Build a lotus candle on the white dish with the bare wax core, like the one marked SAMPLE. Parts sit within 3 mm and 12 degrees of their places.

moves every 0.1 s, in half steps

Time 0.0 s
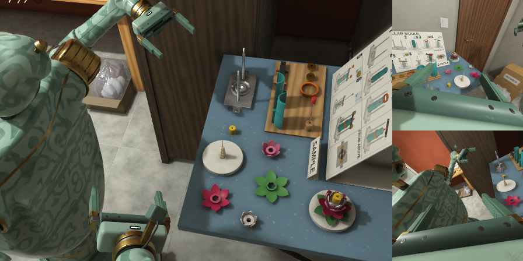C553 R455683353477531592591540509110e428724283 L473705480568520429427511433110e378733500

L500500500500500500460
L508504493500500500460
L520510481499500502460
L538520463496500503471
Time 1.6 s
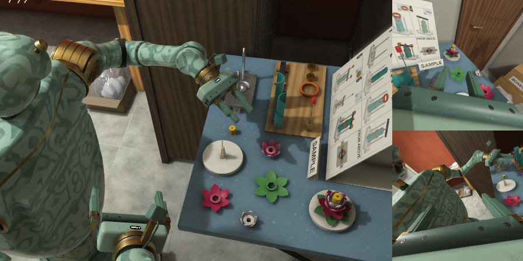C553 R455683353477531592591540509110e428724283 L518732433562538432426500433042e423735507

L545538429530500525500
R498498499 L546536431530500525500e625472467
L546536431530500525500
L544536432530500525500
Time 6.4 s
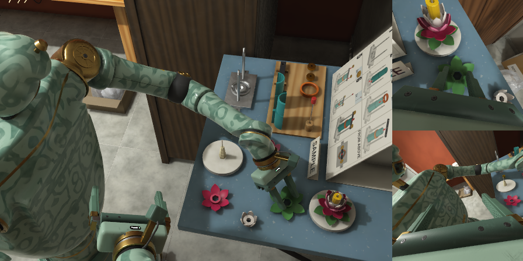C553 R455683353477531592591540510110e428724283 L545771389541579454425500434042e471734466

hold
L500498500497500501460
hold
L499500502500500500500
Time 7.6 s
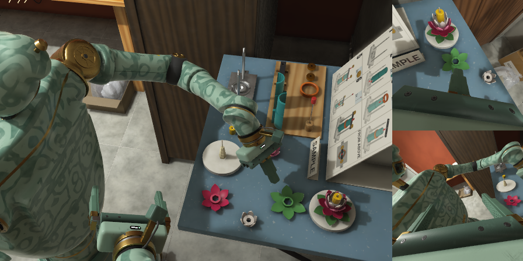C553 R455683353477531592591540510110e428724283 L533756400540578452423500436000e469729480

L424446566499508502500
L424446566501508503500
L425446568501508503500e455458580
L424446570499508502500
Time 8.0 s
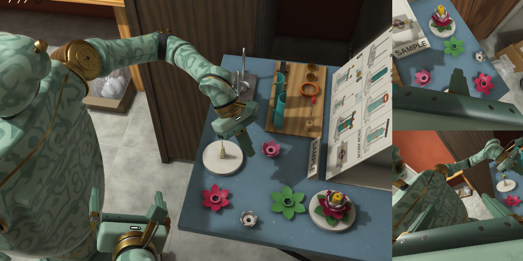C553 R455683353477531592591540510110e428724283 L518745414537578450420500440000e460721498

L424448570499508502500
L426452566500508500500
L436484554502508501500
L452516539501506503500
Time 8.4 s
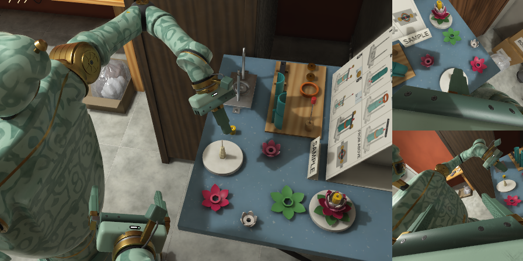C553 R455683353477531592591540510110e428724283 L505738426536578449418501443000e446706514

L474528521499504502500
L490524506
L497514501
L499508502
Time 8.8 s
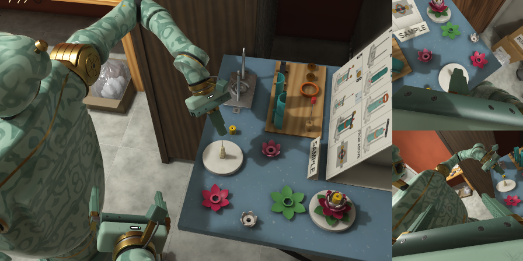C553 R455683353477531592591540509110e428724283 L502743429534578448417500445000e442700517

hold
hold
hold
L513506486500500500540
L531512473500500500540
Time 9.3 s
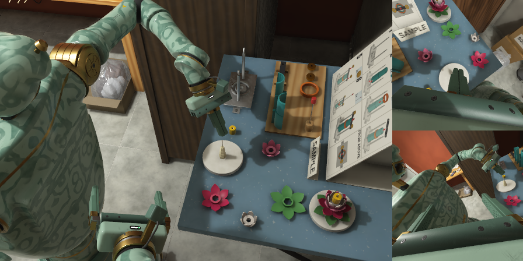C553 R455683353477531592591540510110e428724283 L503744428534578448417500445015e443703516

L553522454500500500526
L569530440
L575534427499500497500
L578532426
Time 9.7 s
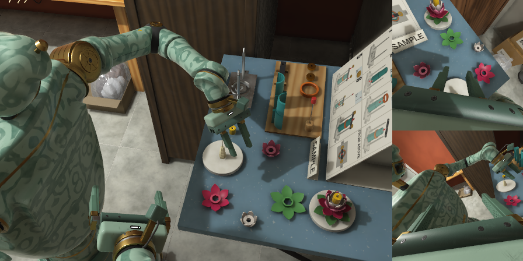C553 R455683353477531592591540509110e428724283 L516750416534578448416499445041e455721502

L577532428
L578532431499498497500
L580534430
L577532433497498496500
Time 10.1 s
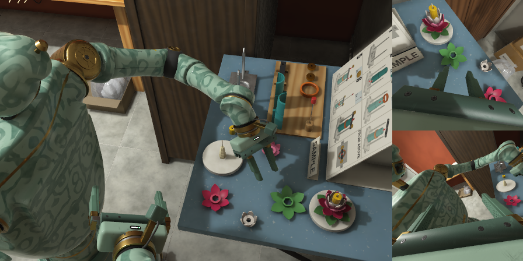C553 R455683353477531592591540509110e428724283 L533757401534578447416500445041e467729483

L569530440
L557528452
L534524470
L515520487
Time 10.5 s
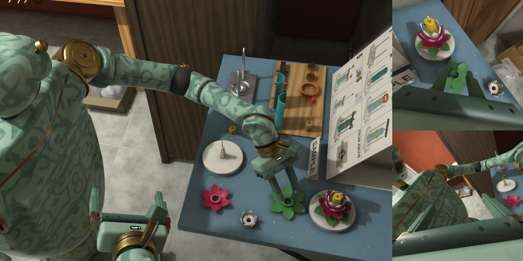C553 R455683353477531592591540509110e428724283 L544763390535577447416500445041e473731469

L505512498
L502506501
hold
hold
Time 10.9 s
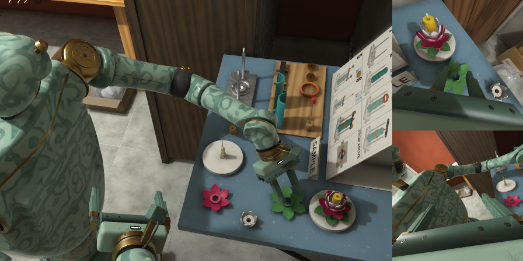C553 R455683353477531592591540510110e428724283 L545765389535577447417500445041e473731468

L499500502
hold
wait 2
L498508499
L498518499
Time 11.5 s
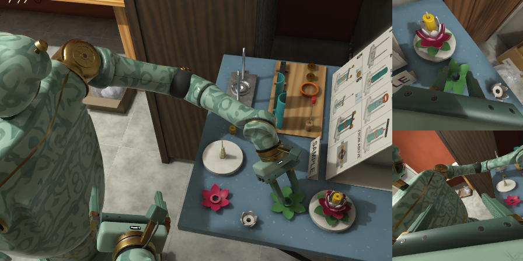C553 R455683353477531592591540510110e428724283 L545766389535577447417500445041e473732468

L498528499
L498530499
L498524499
L500512500
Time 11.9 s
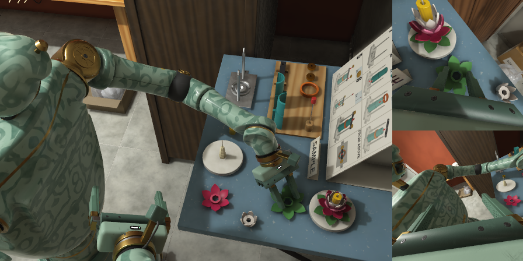C553 R455683353477531592591540510110e428724283 L545772389535577447417500445041e471734467

L499506502
hold
L497502501
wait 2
L498504499500500500494
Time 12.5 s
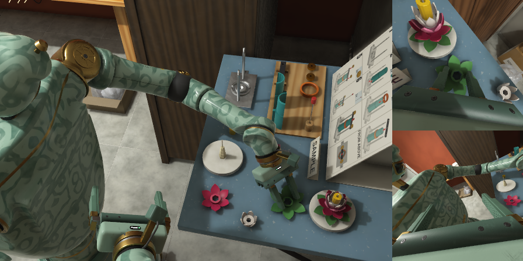C553 R455683353477531592591540510110e428724283 L545772389536577447417500444041e471734467

hold
hold
L501504503
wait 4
L499504502502498501465
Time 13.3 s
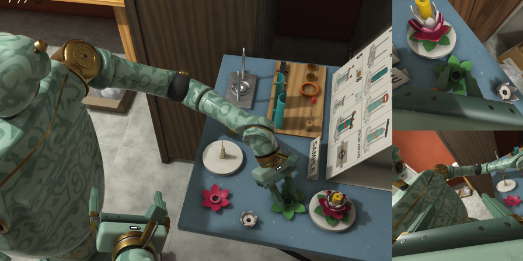C553 R455683353477531592591540509110e428724283 L545772389536576446417500445035e471734467

hold
hold
L502502501501500498500
L500492500
